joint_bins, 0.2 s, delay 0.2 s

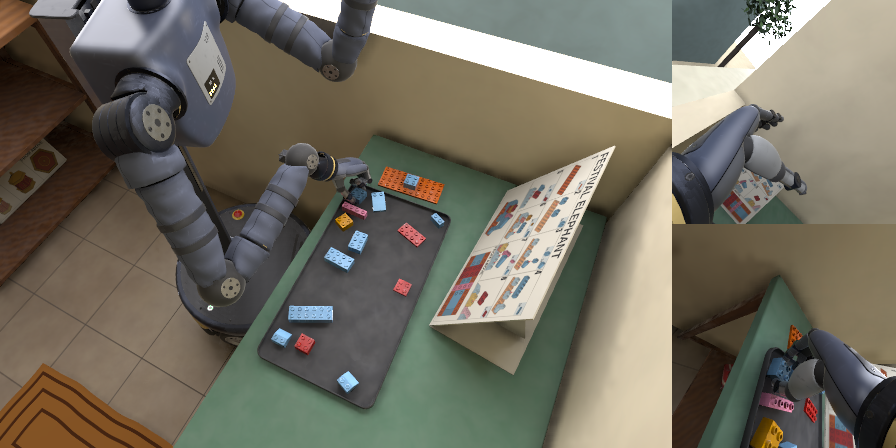R joints 23 30 -61 122 8 -69 4, 424 -40 812, 35 -21 -91, 52 85 0, 15, tips 15 26 125, 15 68 126, 6 43 74, -10 41 66, -22 39 59. L joints 58 -11 -2 109 25 -83 83, 600 9 1360, 30 -95 -1, -95 -30 5, 96, tips 15 12 123, 21 -106 124, 4 -106 125, -13 -107 122, -28 -104 102. Torso joints 706. Camera 520 -726 1785, -12 51 -85, 99 14 -5

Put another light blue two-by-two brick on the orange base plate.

129 128 129 130 130 125 128 0 128 129 127 128 127 127 128 128 126 128 128 126 128 128 127 128 128 128 128 128 128 128 255 128 128 128 128 128 128 128 128 128 128 128 128 128 128 128 128
